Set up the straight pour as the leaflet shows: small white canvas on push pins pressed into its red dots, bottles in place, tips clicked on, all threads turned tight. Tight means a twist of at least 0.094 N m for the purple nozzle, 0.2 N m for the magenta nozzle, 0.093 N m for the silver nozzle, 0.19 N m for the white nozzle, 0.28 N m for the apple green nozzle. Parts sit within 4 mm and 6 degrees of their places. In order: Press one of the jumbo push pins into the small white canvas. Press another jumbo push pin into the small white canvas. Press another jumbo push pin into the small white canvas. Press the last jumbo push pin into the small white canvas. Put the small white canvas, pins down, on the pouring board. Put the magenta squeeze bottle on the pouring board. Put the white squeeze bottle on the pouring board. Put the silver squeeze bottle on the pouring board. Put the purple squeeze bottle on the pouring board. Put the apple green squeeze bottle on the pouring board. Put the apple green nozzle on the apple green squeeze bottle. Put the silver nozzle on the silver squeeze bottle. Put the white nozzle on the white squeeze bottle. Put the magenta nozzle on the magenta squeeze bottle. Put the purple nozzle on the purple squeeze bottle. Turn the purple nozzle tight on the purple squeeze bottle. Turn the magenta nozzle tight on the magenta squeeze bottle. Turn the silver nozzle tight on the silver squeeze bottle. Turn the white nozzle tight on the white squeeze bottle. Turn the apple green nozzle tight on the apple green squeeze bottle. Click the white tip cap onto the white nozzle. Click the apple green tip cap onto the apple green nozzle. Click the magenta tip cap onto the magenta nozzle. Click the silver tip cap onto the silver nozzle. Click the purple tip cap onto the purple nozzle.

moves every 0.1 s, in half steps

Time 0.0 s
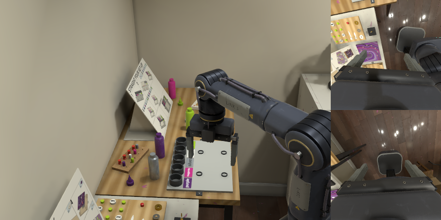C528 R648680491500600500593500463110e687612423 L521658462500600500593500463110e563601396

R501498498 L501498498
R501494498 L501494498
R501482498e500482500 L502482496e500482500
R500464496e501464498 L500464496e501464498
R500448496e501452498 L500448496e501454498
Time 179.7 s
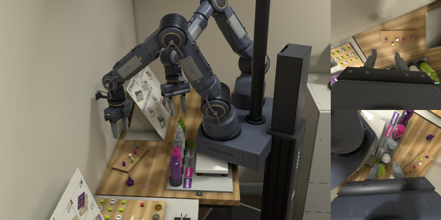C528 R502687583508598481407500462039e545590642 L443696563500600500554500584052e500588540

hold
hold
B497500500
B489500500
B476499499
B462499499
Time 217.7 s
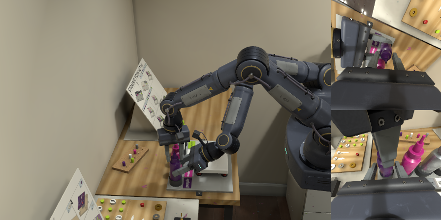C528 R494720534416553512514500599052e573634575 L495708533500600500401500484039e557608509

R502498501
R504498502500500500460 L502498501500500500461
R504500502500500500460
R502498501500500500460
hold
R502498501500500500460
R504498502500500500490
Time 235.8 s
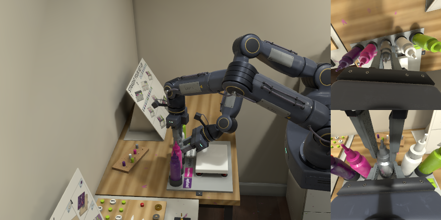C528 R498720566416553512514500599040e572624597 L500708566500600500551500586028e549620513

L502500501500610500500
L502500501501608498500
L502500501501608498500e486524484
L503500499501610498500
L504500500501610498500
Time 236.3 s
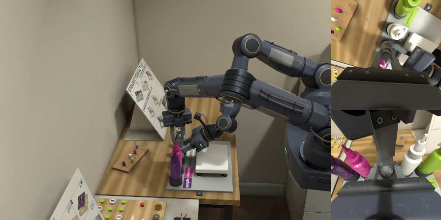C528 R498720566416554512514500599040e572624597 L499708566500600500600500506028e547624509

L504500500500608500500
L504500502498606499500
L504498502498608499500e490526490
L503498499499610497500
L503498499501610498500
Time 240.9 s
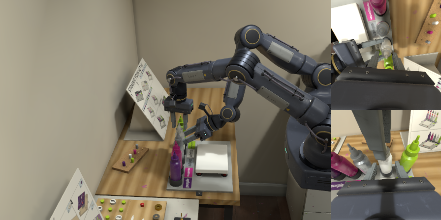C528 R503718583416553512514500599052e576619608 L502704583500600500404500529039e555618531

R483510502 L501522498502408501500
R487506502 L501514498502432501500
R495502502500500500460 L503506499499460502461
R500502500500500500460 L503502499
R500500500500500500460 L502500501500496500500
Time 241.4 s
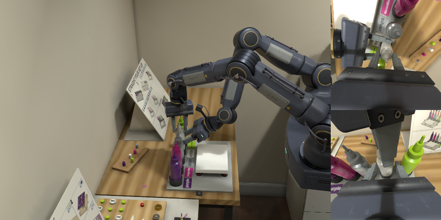C528 R501720583416553512514500599052e574621608 L502707583500600500401500487029e557618535

hold
R503498499500500500460
R503498499499500502460
hold
hold
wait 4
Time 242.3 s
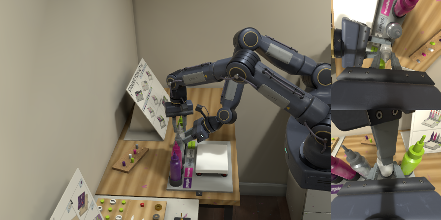C528 R501720583416553512514500599040e574621608 L502707583500600500401500487028e557619535

L503500499500520500500
L503500499500542500500e489510487
L503502499500572500500
L501504498503596499500
L503504499503610499500
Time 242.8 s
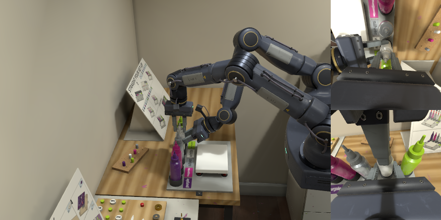C528 R501720583416553512514500599040e574621608 L502708583500600500405500533028e555620532

L503506499501612498500
L503506499500616500500
L502506501500614500500
L503506499503614499500
L502506501503616499500e482522479
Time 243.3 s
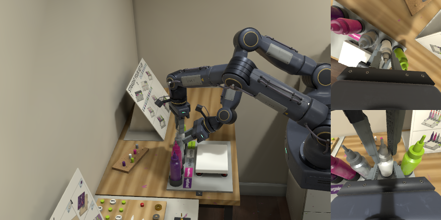C528 R501720583416553512514500599040e574621608 L502708583500600500477500597028e552623528

L502504501503612499500
L502504501503612499500
L502504501503616499500
L502504501503614499500
L502504501503612499500
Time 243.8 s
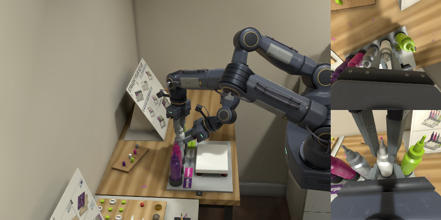C528 R501720583416554512514500599040e574621608 L502708583500600499570500572028e549626524

L504504502503612499500
L504504502501616498500e487524486
L504502500501616498500
L504502500501614498500
L504500500501614498500
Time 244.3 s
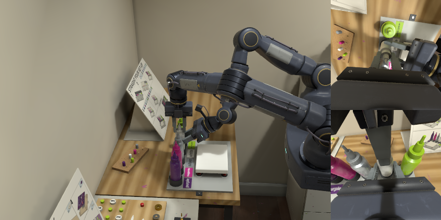C528 R501720583416554512514500599040e574621608 L502708583499600499598500480028e546629521

L504500502501614498500
L504498502501614498500
L502498501501614498500e489524492
L503498499501612498500
L503498499501612498500
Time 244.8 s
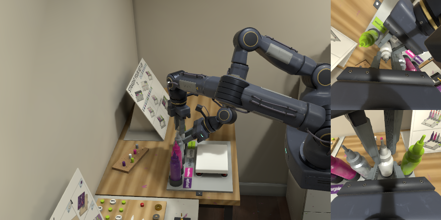C528 R501720583416553512514501599040e574621608 L502708583500600499536499407028e544633519

R502498501 L503498499500608500500
L504498502500586500500
L502498501500562500500
R502498501500500500500 L502498501503532499500
L503498499
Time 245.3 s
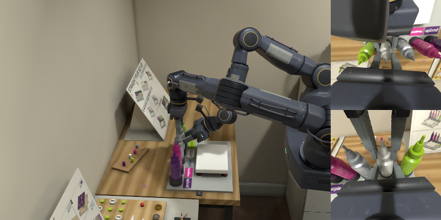C528 R501720583416553512514500599040e574621608 L502708583499600499471499404028e544635518

hold
L504498500500500500500
hold
hold
L502500501501500498511
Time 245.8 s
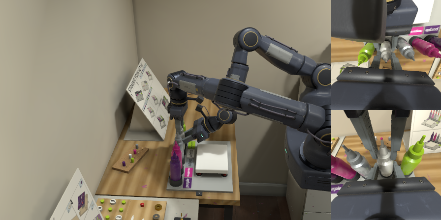C528 R501720583416553512514500599040e574621608 L502708583499600499470499405028e544635518

hold
hold
hold
L503498499
hold
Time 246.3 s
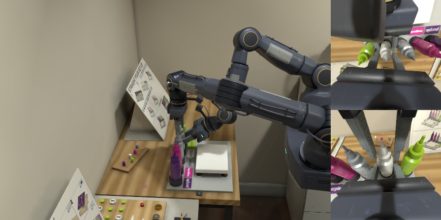C528 R501720583416553512514501599040e574621608 L502708583500600499470499405039e544635518

L503498499502496501500
L503498499502482501500
L503498499500460500500e499504502
L503498499498430499500
L502500501500404500500
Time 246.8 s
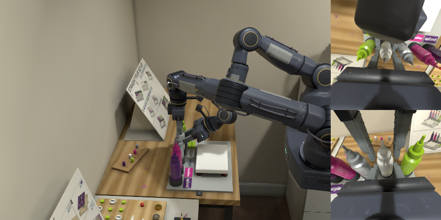C528 R501720583416553512514500599040e574621608 L502708583500600500497500400039e544635518

L502498501499390502500
L503498499499386502500
L502496501500388500500e504494509
L503498499500384500500
L503498499500386500500
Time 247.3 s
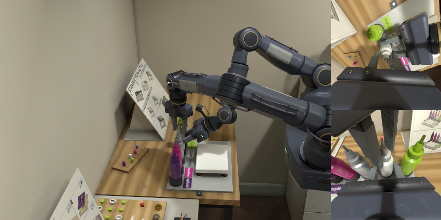C528 R501720583416553512514501599040e574621608 L502708583500600500576500435039e545631520

L503498499500388500500
L503498499500388500500
L503498499500386500500e505494512
L502498501500386500500
L502500501500384500500
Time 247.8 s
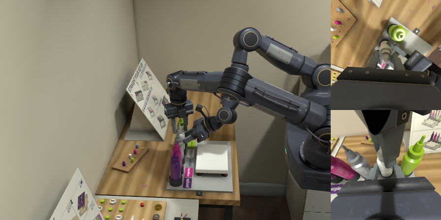C528 R501720583416553512514500599040e575621608 L502708583500600500592500539039e547628522

L502498501500384500500
L504498500500386500500
L503498499500384500500e507492513
L503498499500386500500
L501498498500386500500
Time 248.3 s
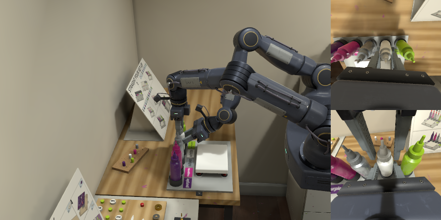C528 R501720583416553512514500599040e575621608 L502708583500600501515499599039e550624526

L503498499500384500500
L502498501500386500500
L502498501500386500500e508496515
L502498501500386500500
L503498499500386500500
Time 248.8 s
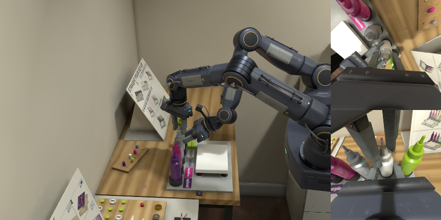C528 R501720583416553512514501599040e575621608 L502708583500600501430500572039e553621530

L503498499500390500500
L503498499500394500500
L503498499500416500500
L503498499499446502500
L503498499499474502500
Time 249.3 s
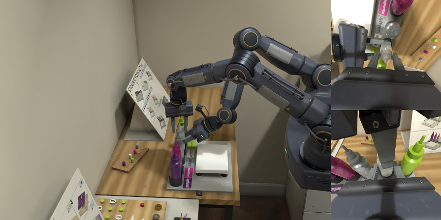C528 R501720583416553512514501599040e575621608 L502708583500600500400500491039e556619534

hold
hold
L502498501500500500461
hold
hold
hold
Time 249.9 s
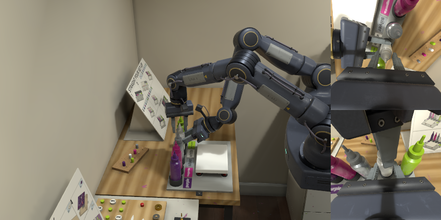C528 R501720583416553512514501599040e575621608 L502708583499600500401499487030e557619534

hold
hold
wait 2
L503500499500520500500
L503500499500542500500
L503500499500572500500e484512483
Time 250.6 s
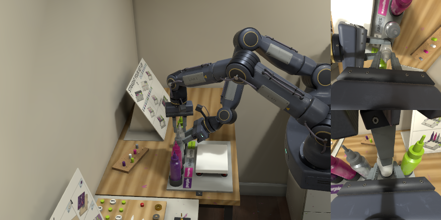C528 R501720583416553512514501599040e575621608 L502708583499600500400499495028e556619534

L503500499501596498500
L501500498501610498500
L503500499501610498500
L503500499500614500500
L503500499502612501500
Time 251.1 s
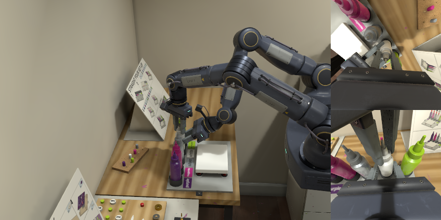C528 R501720583416553512514500599040e574621608 L502708583500600500433500574028e553622529

L503500499503612499500
L502500501501612498500
L502500501500614500500e483522484
L502500501502614501500
L502500501503612499500
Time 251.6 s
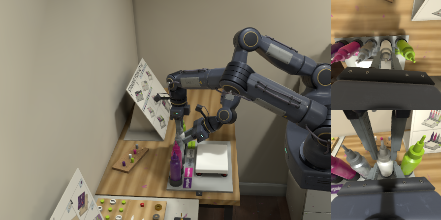C528 R501720583416553512514500599040e574621608 L502708583500600499536501593028e549625525

L502500501503614499500
L502498501503614499500
L504498502501612498500
L504498502501612498500
L504498500502614496500e487522486
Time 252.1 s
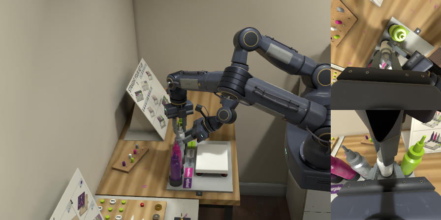C528 R501720583417554512514500599040e575621608 L502708583499600499598501520028e547628523

L504498500502614496500
L504500500501614498500
L504500500501612498500
L503500499499614497500
L503500499499612497500e489524494
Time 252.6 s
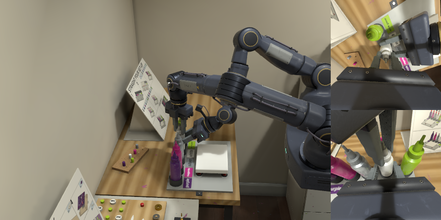C528 R501720583416553512515501599040e574621608 L502709583500600500569500428028e545632520

L503498499500614500500
L503498499500614500500
L503500499500612500500
L502500501500590500500
L503500499500564500500
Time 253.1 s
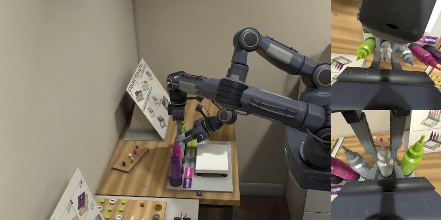C528 R501720583416553513516501599039e574621608 L502709583500600500491500400028e544635518

L503500499500536500500
hold
hold
R502498501502496501513 L503500499500502500511
hold
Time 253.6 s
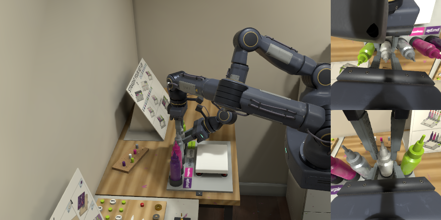C528 R501720583416553513515500599039e574621608 L502709583500600500471500404028e543635518

hold
R502498501500498500500
hold
hold
L502496501500498500500
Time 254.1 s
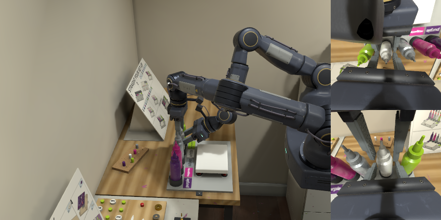C528 R501720583416553512514500599052e574621608 L502709583500600500470500405039e543635518

R505496498 L502492501500484500500
R510494498 L503488499500464500500e501500503
R517490498 L503480499499434502500e504494502
R522486496 L503474499499410502500
R525482495 L502468501500396500500
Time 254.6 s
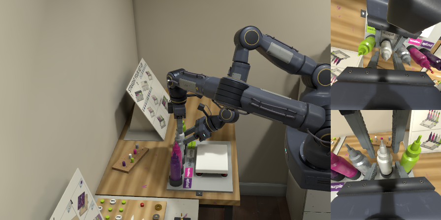C528 R503718583416553512514500599052e576619608 L502705583500600500512500401039e544633518

R527484496 L503466499500392500500
R525484495 L503468499500394500500
R525484495 L502468501500390500500
R523484499e509488509 L503472504500392500500
R522486505 L504476509500390500500
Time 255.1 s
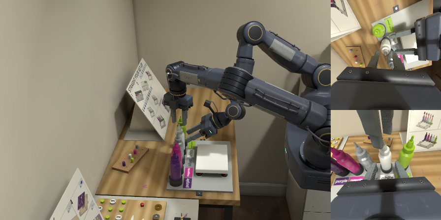C528 R510714582416553512514500599052e578615609 L502698583500600500588500453039e548626520

R517492518 L506484519500392500500e507496524
R513494527 L506490528500392500500e507504533
R509498534 L506496535498394499500e510510541
R507498538 L507496538500392500500
R507498538 L509498539500390500500
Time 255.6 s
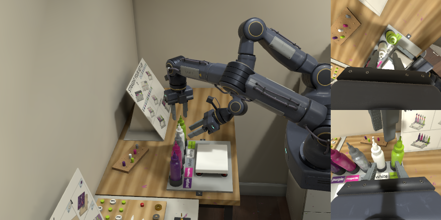C528 R512713589416553512514500599052e580613614 L503695590501600500589499545039e550626529

R507500538 L508498536500392500500
R505500534 L509500534500392500500
R503502533 L506502531500390500500
R496504525 L505510521500390500500
R489508517 L503518511500392500500e502512517
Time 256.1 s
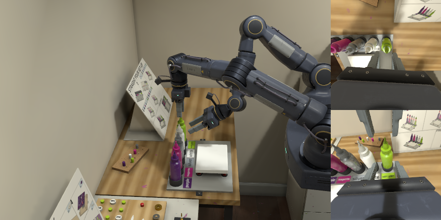C528 R513714597416553512514500599052e582613620 L504696599501600500514500599039e554627538

R482512509 L503524504499392502500e500510509
R478514502 L503528499499390502500
R477514501 L503530499500392500500
R477514501 L503528499502392501500
R478512502 L503528499500394500500
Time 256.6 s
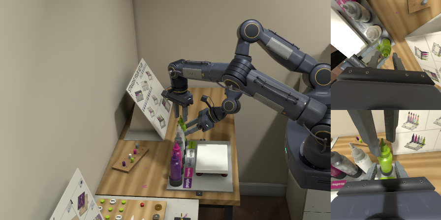C528 R508717599416553512514500599052e579617620 L504703599500600500434500575039e554628541

R481512501 L503524499500400500500
R486508501 L501518498500424500500
R490504502500500500460 L501510498501452503461
R496500500500500500460 L504504497500476500500
R500500500500500500460
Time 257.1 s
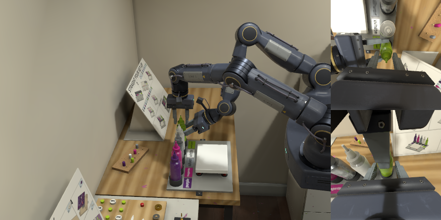C528 R503719599416553512514500599052e578619620 L504708599500600500402500518039e555629543

R503500499500500500460 L501500498
R503500499500500500490
R503500499500500500490
R503500499500500500490
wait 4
L501500498501518503500
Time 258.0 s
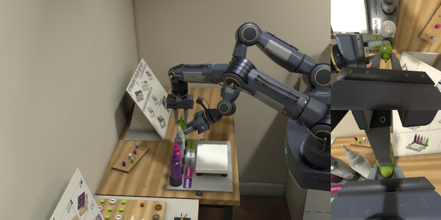C528 R503720599416553512514500599039e578619620 L504708599500600500401500517028e555629543

L501500498501538503500
L501500498502566501500
L501500498500590500500
L501500498500604500500e488516489
L500500500502606501500
